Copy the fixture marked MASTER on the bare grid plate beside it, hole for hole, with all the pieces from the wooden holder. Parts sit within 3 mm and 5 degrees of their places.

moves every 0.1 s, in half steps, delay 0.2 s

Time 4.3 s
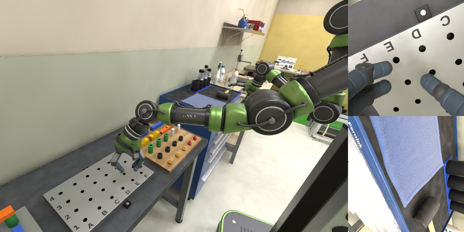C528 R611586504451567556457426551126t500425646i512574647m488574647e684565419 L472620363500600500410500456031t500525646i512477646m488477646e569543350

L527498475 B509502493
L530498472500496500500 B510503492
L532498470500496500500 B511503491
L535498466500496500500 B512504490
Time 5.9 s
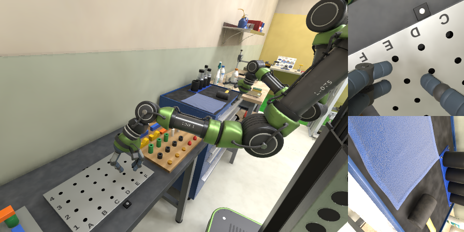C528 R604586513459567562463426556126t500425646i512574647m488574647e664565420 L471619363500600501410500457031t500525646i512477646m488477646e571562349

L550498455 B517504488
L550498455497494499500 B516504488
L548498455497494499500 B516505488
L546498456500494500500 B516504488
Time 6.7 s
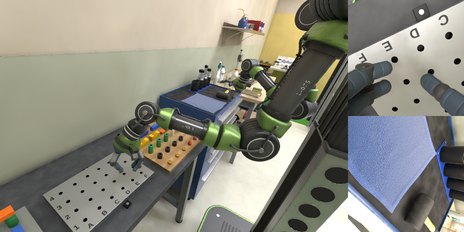C528 R600586518463567565467426558126t500425646i512574647m488574647e655565421 L471620363500600500410500457031t500525646i512477646m488477646e572566351

L537500466 B512503491
L535498466500496500500 B511503491
L532500470500496500500 B511503492
L529498473500496500500 B510503493
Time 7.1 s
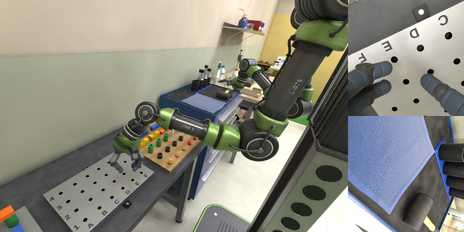C528 R598586521465567566469426559126t500425646i512574647m488574647e650565422 L472620363500600500410500456031t500525646i512477646m488477646e572567352

L525500476500496500500 B508502494
L522498479 B507502494
L521498482 B506502495
L518498485498498501500 B505501496
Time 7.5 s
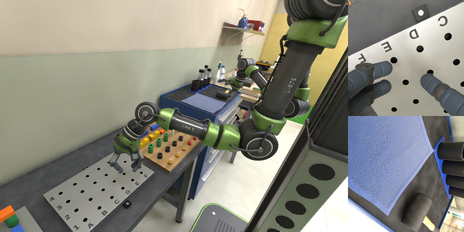C528 R597586523466567566470426560126t500425646i512574647m488574647e647565423 L472620362500600501410500456031t500525646i512477646m488477646e572568353

L512500487 B504501497
L511500490
B501501499
hold
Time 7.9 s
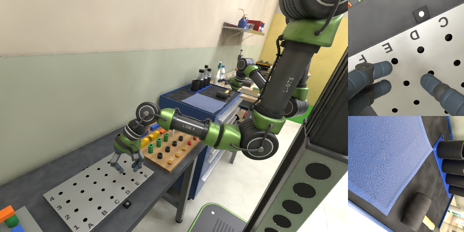C528 R597586523467567567471426560126t500425646i512574647m488574647e645565423 L472620362500600500410500456031t500525646i512477646m488477646e573568354

hold
hold
hold
hold
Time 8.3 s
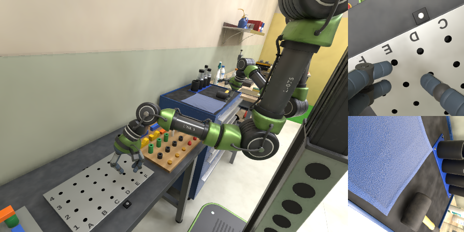C528 R597586523467567567471426560126t500425646i512574647m488574647e645565423 L472620362500600500410500456031t500525646i512477646m488477646e573568354

L508498510500502500500
L517498524500504500500
L535500549500508500500
L550500574500512500500
L565500600500518500500
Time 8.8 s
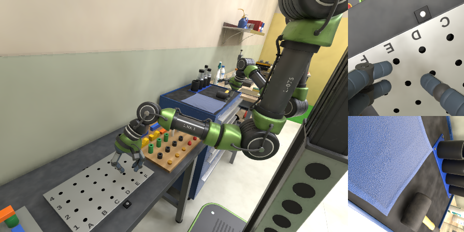C528 R597586523467567567471426560126t500425646i512574647m488574647e645565423 L473620363500600500410500457031t500525646i512477646m488477646e574568353

L573500616502520499500
L579508625502522499500
L579520625502522499500
L573534616502520499500
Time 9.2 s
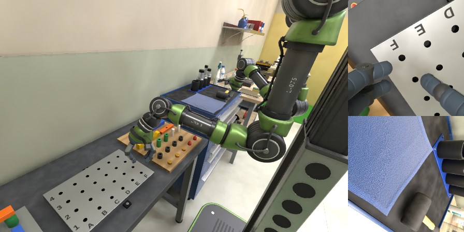C528 R597586523467567567471426560126t500425646i512574647m488574647e645565423 L483620379499600499406499465031t500525646i512477646m488477646e579567351

L566546602501518497500
L551544577501514497500
L535534551502510499500
L518518527
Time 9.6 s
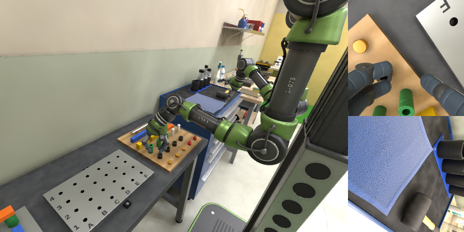C528 R597586523467567567471426560126t500425646i512574647m488574647e645565423 L495625399499600499403499477031t500525646i512477646m488477646e579567348

hold
L503502503
L502500499
hold
